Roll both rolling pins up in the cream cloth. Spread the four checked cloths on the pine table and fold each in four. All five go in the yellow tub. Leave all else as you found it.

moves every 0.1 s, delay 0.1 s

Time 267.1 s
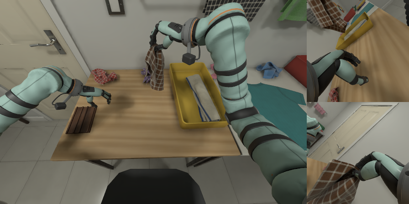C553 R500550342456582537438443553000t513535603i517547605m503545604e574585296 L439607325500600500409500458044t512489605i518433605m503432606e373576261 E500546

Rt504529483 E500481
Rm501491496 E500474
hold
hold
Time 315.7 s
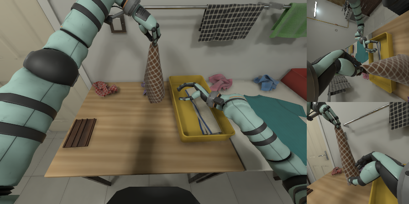C548 R528587339411545509496472596035t513516605i518563606m503563605e608601256 L499544365527587540418500557000t515460603i519455606m504466604e440538306 E500540

R499497495505492488500 L491520492
R499497495505492489500 L491520491499500501500
R498498495505493490500 L490521489498500501500
R498498496505494491500 L488523487498500501500
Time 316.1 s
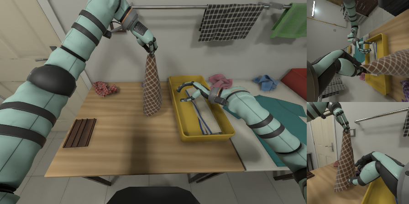C548 R529587337421561503479467592035t513516605i518563606m503563605e612594260 L496553362526588539418499557000t515460603i519455606m504466604e433548307 E500540

R499498496504494491500 L485523486498500501500
R499498496504494491500 L483524483497500501500
R498498496504494491500 L482524481497500501500
R498498496504494492500 L481525481497500501500
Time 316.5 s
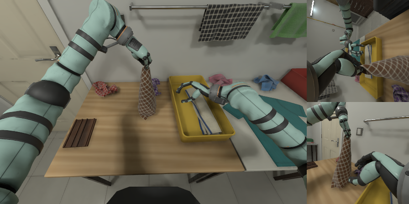C548 R529587335430571501465465587035t513516605i518563606m503563605e614589263 L490565356524590537417499556000t515460603i519455606m504466604e423559305 E500540

R499498497504494493500 L480525480497500502500
R499498497503495493500 L480525480497501502500
R499498496503495492500 L480524480497501502500
R499498496504495493500 L481523481497500502500
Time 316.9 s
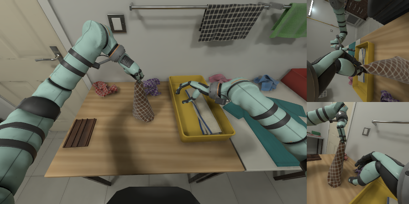C548 R529588334439579499454465581035t513516605i518563606m503563605e614586265 L482577347522592533418499557000t515460603i519455606m504466604e412569300 E500540

R499498496504495493500 L482523482497500502500
R499499497503495493500 L482523482496500502500
R499499497503494493500 L482523482496500502500
R499498497503495494500 L482522482496500502500
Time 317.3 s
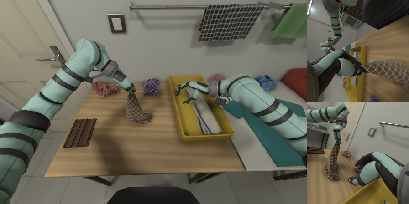C548 R529588333448585499444466575035t513516605i518563606m503563605e615583268 L473588339520594529417500556000t515460603i519455606m504466604e403576293 E500540

R499498497503495494500 L482522482496500502500e487515485
R499498496503495494500 L482522481496501503500
R500499496503496494500 L482522481496501503500
R500498496503495494500 L482521482496500503500
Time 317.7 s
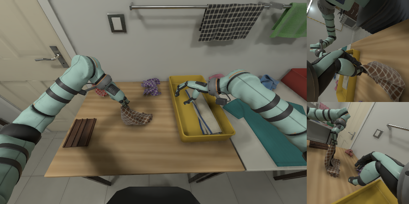C548 R529588332456590499435469569035t513516605i518563606m503563605e615580270 L465598331516596524418500557000t515460603i519455606m504466604e396582286 E500540

R499498496503495494500 L482521482496500503500
R499499497503496494500 L482521481496500503500
R499499497502496495500 L482521481496500503500
R500499497502496496500 L486517485496500502500
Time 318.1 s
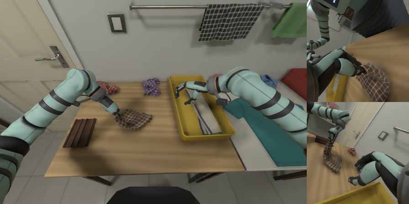C548 R529588331464593501428472563035t513516605i518563606m503563605e614577272 L458607324513597519418500557000t515460603i519455606m504466604e389586278 E500540

R500498498502498497500 L490511490497500502500
Re497503502 L495505494
R500499499
hold
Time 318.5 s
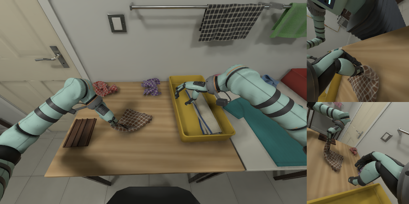C548 R529588331469595502424474560035t513516605i518563606m503563605e614577273 L452614319510598515418500557000t515460603i519455606m504466603e386587273 E500540

R500499499500499500500
hold
hold
hold
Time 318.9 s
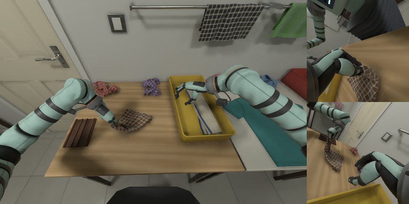C548 R529588331469595501423474559035t513516605i518563606m503563605e614577273 L452614319510598515418500557000t515460603i519455606m504466603e386587273 E500540

hold
hold
R500498499 L501498500
hold
L500499499
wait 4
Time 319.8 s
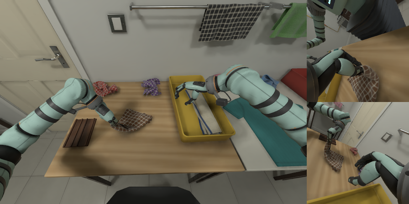C548 R529588331469595501424474559035t513516605i518563606m503563605e614577273 L452614319510598515418500557000t515460603i519455606m504466603e386587273 E500540

L502498499 B500502500
L504498499 B500504500
L504499499 B500505500
L505499499 B500506500
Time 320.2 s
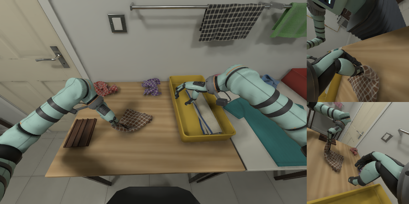C548 R529588331469595501424474559035t513516605i518563606m503563605e613577273 L453614319509598515418500557000t515460603i519455606m504466603e387587274 E500540

L508499499 B500508500
L510499499 B500510500
L510498499e509505505 B500511500
L511498499 B500512500
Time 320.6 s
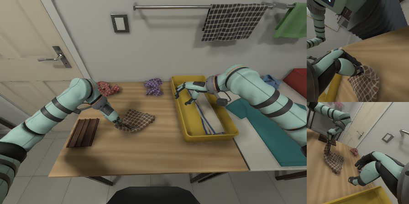C548 R529588331469595501424474559035t513516605i518563606m503563605e614577273 L457614319509598514418500557000t515460603i519455606m504466603e389588275 E500540

L513499499 B500513500
L514499499 B500514500
L514499499 B500515500
L514499499 B500516500
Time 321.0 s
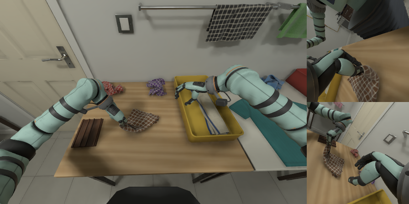C548 R529588331469595501424474559035t513516605i518563606m503563605e614577273 L463615319509599515418499557000t515460603i519455606m504466603e393590278 E500540

L515498499 B500516500
L515498499 B500516500
L516498499 B500516500
L515499499 B500515500
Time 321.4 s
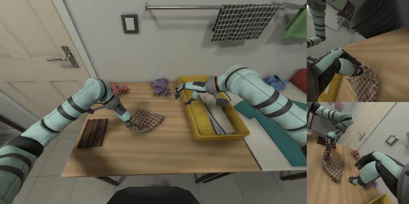C548 R529588331469595501424474559035t513516605i518563606m503563605e614577273 L470615319509598514418500557000t515460603i519455606m504466603e398591281 E500540

L515499499 B500515500
L515498499 B500515500
L514498499 B500514500
L512498499 B500513501
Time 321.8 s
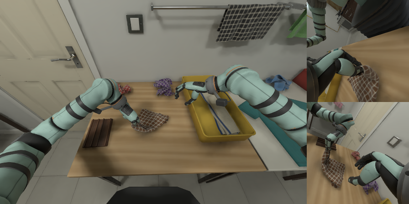C548 R529588331469595501424474559035t513516605i518563606m503563605e614577273 L477615319509599514418500557000t515460603i519455606m504466603e402591284 E500540

L511499498 B500512501
L510499499 B500511500
L509498499 B500510499
L508498499e509504503 B500508500
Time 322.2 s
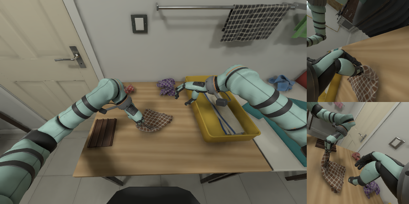C548 R529588331469595501424474559035t513516605i518563606m503563605e614577273 L482615319509598515418500557000t515460603i519455606m504466603e406592286 E500540

L507499499 B500506500
L505499499 B500505500
L503498499
L501498499 B500501500
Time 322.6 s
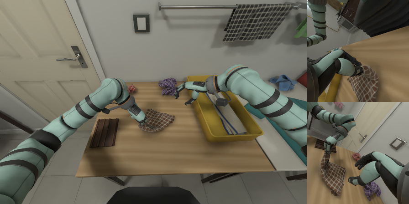C548 R529588331469595501424474559035t513516605i518563606m503563605e614577273 L485614319510598514418500557000t515460603i519455606m504466603e408593287 E500540

hold
hold
hold
hold
R494501501500504499500t500499500i500501500m500501500 L499500497500499499500
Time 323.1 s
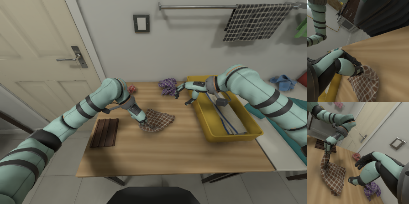C548 R529588331469595501424474559035t513516605i518563606m503563605e613577273 L485614319510598515418500557000t515460603i519455606m504466603e408593287 E500540

R488504504500508497500t500498500i500502500m500502500 L499502494500498499500
R483507506500511496500t500497500 L498504491500497499500
R479509507499513495500i500502500 L497505490501496498500
R478510508499514495500t500497500i500502500m500502500 L497505489501495498500
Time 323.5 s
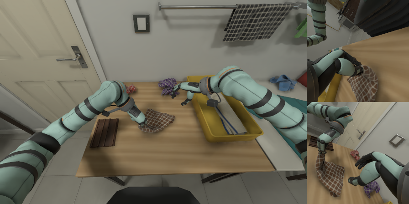C548 R525591333473596504429477567038t512514605i518565606m503565606e610577276 L484616317510598515416501554000t515460603i519455606m504466603e406595285 E500540

R479510508499515496500i500502500 L498505490500495498500
R479510507499515496500t500498500i500503500m500503500 L498505491500496498500
R480511507499515496500i500502500 L498505491501496497500
R481512507499515496500t500498500i500502500m500502500 L498505491501496497500
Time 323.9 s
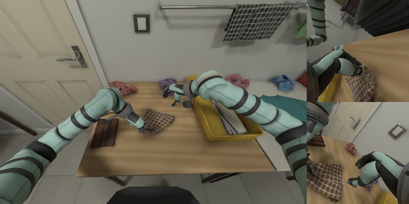C548 R516596337481598507445484582042t512512605i518567606m503567606e601578285 L484619313512598517412503548000t515460603i519455606m504466604e404599279 E500540

R482512506499515496500t500498500i500502500m500502500 L498505491501496498500
R483512506499515497500 L498505491501495498500
R483513506499515497500 L498505492501495498500
R484513505499515497500t501499500 L498504493501496497500
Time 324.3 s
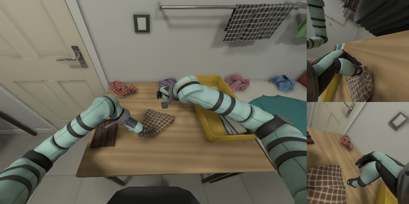C548 R508602341488599508464488593047t512510605i518569606m503569605e590581291 L483622309515597519409506542000t515460603i519455606m504466603e401603273 E500540

R485514505499515497500 L498504493501496497500
R485514505499515498500 L498505494501495497500
R486515504498515498500 L499505494501496497500
R487516504498515498500 L499504494501496497500
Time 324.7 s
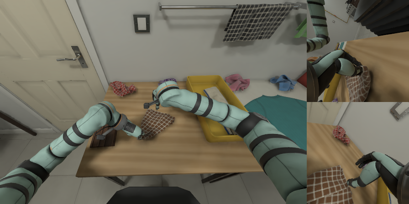C548 R501609344494600508487492599048t513509605i518569606m503570605e577584295 L482624307518596522407509536000t515460603i519455606m504466603e400607266 E500540

R487516504498515498500 L498503494502495498500
R488517504498515499500 L499504495502495498500e502511483
R488518503498515499500 L499504495502496497500
R489518503498515499500 L499503495502496497500
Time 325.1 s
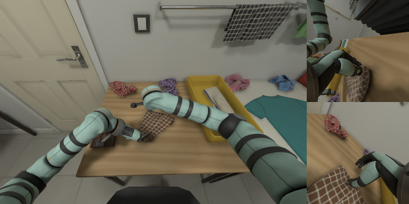C548 R495617346498600504510496599048t513509605i518569606m503570605e564587297 L481627305520595525405512530000t515460603i519455606m504466603e400611259 E500540

R490518503498515500500 L499503496502496497500
R493515502498512500500 L499503496502497497500m501507495
R496510501498508500500 L500502497502497498500
R498504500499504500500
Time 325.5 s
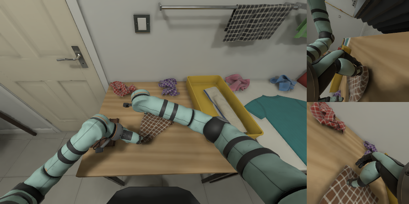C548 R491626348500600501531499595048t513509605i518569606m503570605e553590295 L481629303523593529404516525000t515460603i519455606m504466603e400615252 E500540

hold
hold
hold
hold
hold
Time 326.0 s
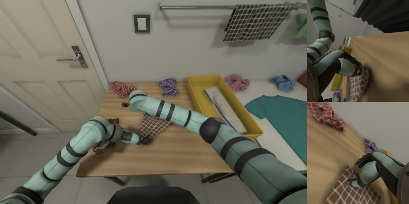C548 R490627348500600500535500594048t513509605i518569606m503570605e550590295 L481629303523592530404516524000t515460603i519455606m504466603e400615251 E500540

R502498499 L502499499
hold
L501498499
hold
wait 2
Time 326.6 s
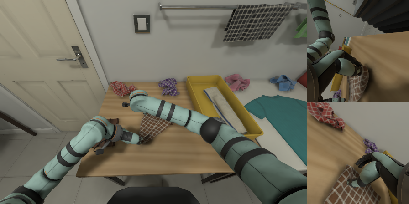C548 R490627348500600500535500594048t513509605i518569606m503570605e551590295 L481629303523592530404516524000t515460603i519455606m504466603e400615251 E500540

R501499499501497500500
R501499499501492500500t500501500m500499500
R500498499500488500500i500499500
R500498500500486500500i499500500
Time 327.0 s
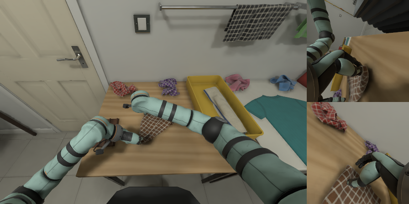C548 R490627348500600500527499596047t513509605i518569606m503569606e552590295 L481629303523592530404516524000t515460603i519455606m504466603e400615251 E500540

R501499500500485500500i500499500
R501499500500485500500
R500498500500484501500t500505500i500497500m500498500
R500498500500484501500t500502500i500498500
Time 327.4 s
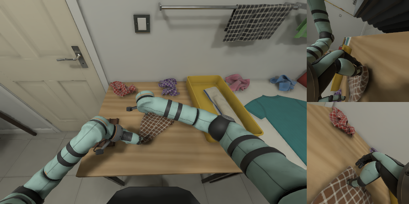C548 R490628349500600501504499600046t513510605i518569606m503569606e558588296 L481629303523592530404516524000t515460603i519455606m504466603e400615251 E500540

R501499500499485500500t500504500i500497500
R501499500499485500500t500499500i500499500
R500499500500485500500e511493503
R500499500500485500500t499499500
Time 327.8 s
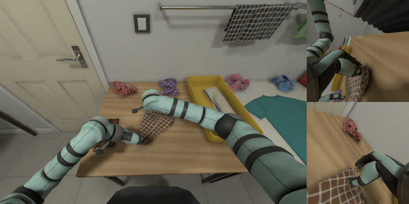C548 R490628349500600500480500598041t513513605i518566606m503567606e563587297 L481629303523592530404516524000t515460603i519455606m504466603e400615251 E500540

R501499500500484500500
R501499500500484501500m500499500
R500499500500485501500
R501499500500485500500t500501500
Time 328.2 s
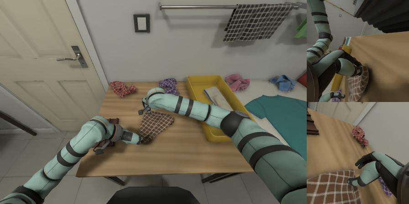C548 R490628349500600500459500591042t512512605i518566606m503567606e568584297 L481629303523592530404516524000t515460603i519455606m504466603e400615251 E500540

R501500500500485500500
R500500500500485501500i500499500m500499500
R500500500500485500500
R501500500500484500500
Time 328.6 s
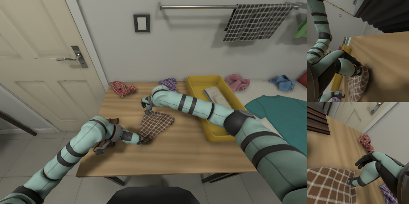C548 R489629350500600500437500578040t513513605i518566606m503566606e570583297 L481629303523592530404516524000t515460603i519455606m504466603e400615251 E500540

R501500500500484500500
R500500500500485500500
R500500500500485500500
R500500500500484500500
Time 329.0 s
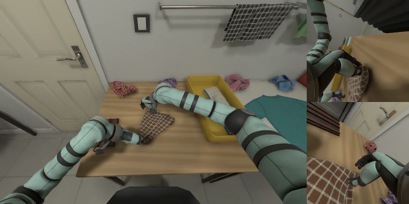C548 R489629350500600500420500560040t513513605i518565606m503565606e571582298 L481629303523592530404516524000t515460603i519455606m504466603e400615251 E500540

R501501500500484500500
R501503499500484500500
R500509499500484500500
R500514500500485500500
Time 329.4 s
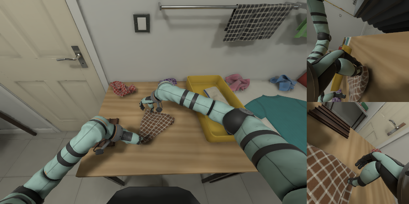C548 R489631350500600500408500539040t513513605i518565606m503565606e569582298 L481629303523592530404516524000t515460603i519455606m504466603e400615251 E500540

R501513500500491500500
R501510499
R501505498
hold
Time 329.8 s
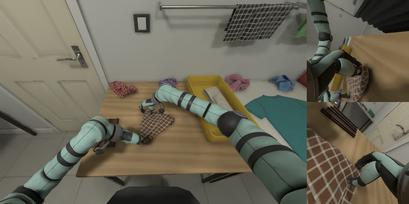C548 R489637351500600500404500528040t513513605i518565606m503565606e566584297 L481629303523592530404516524000t515460603i519455606m504466603e400615251 E500540

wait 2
Rt500501500i500499500m500499500
Rt500507499i500495499m500497499
Rt500502500i500498500m500498500
Rt500505499i500496499m500497499
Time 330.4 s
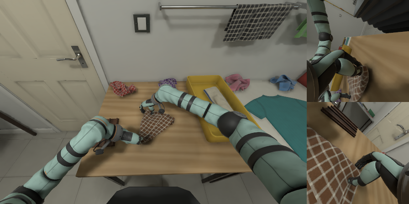C548 R490637351500600500404500528035t513516604i518563605m503564605e566585297 L481629303523592530404516524000t515460603i519455606m504466603e400615251 E500540

Rt501511498i500492499m500495499
Rt500501500i500499500m500499500
Rt501507499i500495500m500497500
Rt501512497i500492498m500495499
